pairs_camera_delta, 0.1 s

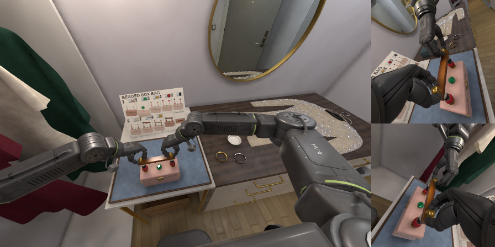R -65 138 553, -1 76 64, -100 -5 5, 15, tips 13 25 104, 20 53 105, 6 53 104, -8 34 49, -18 34 44. L -195 157 534, 6 75 66, -65 53 -54, 15, tips 13 -25 104, 20 -53 105, 5 -53 104, -8 -33 49, -18 -33 44. Base. Camera 1539, 0 -71 -71

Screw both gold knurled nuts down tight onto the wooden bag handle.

R: position x=+0 y=+0 z=+1 rotation rx=-0.1 ry=+11.7 rz=+11.6 grip=-15 thumb thumb_x=+1 thumb_y=+10 thumb_z=-3 index index_x=-1 index_y=-5 index_z=-1 middle middle_x=+0 middle_y=-5 middle_z=-2 ring ring_x=+0 ring_y=+1 ring_z=-1 little little_x=+0 little_y=+1 little_z=-1 | L: position x=+0 y=-1 z=+0 rotation rx=-0.1 ry=+12.1 rz=+12.0 grip=-15 thumb thumb_x=+0 thumb_y=-8 thumb_z=-2 index index_x=-1 index_y=+5 index_z=-1 middle middle_x=+0 middle_y=+4 middle_z=-1 ring ring_x=-1 ring_y=-1 ring_z=-1 little little_x=+0 little_y=-1 little_z=-1 | base forward=+0 left=+0 turn_left=+0.0
